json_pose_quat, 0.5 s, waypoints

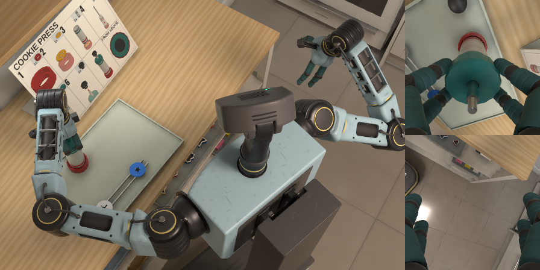R 253 -446 258, 41 1 -91, 66 -70 29, 112, tips 19 -66 131, 19 66 131, -19 66 131, -19 -66 131. L 543 234 156, 0 -1 -100, 98 -21 0, 44, tips 19 31 130, 19 -30 130, -19 -29 130, -19 30 130. Base. Camera -287 457 1584, 36 -33 -87, -65 -76 1
{"right": {"position": [0.253, -0.446, 0.258], "rotation": [0.076, 0.900, 0.382, 0.197], "gripper": 0.112, "thumb": [0.019, -0.066, 0.131], "index": [0.019, 0.066, 0.131], "middle": [-0.019, 0.066, 0.131], "ring": [-0.019, -0.066, 0.131]}, "left": {"position": [0.543, 0.234, 0.156], "rotation": [0.004, 0.778, 0.628, -0.003], "gripper": 0.044, "thumb": [0.019, 0.031, 0.130], "index": [0.019, -0.030, 0.130], "middle": [-0.019, -0.029, 0.130], "ring": [-0.019, 0.030, 0.130]}, "base": [0.000, 0.000, 0.000]}

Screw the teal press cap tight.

{"right": {"position": [0.255, -0.446, 0.258], "rotation": [0.077, 0.900, 0.382, 0.196]}, "left": {"position": [0.544, 0.236, 0.154], "rotation": [0.003, 0.834, 0.551, 0.000], "gripper": 0.029, "thumb": [0.018, 0.007, 0.122], "index": [0.020, 0.008, 0.114], "middle": [-0.017, 0.008, 0.113], "ring": [-0.017, -0.008, 0.114]}}
